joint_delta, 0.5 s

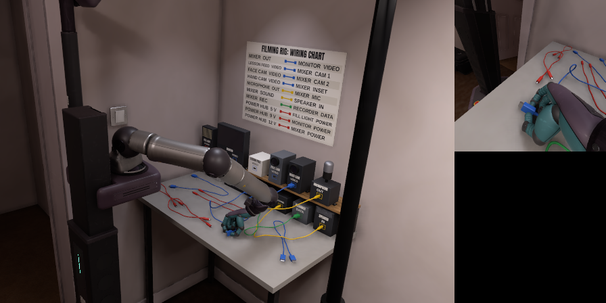R joints 65 92 51 67 -44 86 -106, 371 -239 -3, -40 -7 -91, -18 98 0, 0, tips 19 34 107, 19 53 109, 7 45 63, -10 42 57, -20 39 54. Torso joints 787. Base. Camera -594 -1186 858, 66 67 -34, 72 -69 5

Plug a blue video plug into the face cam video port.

R508475503572508470539499t503525480i507471473m500500500r500499500l501500500 B500500500
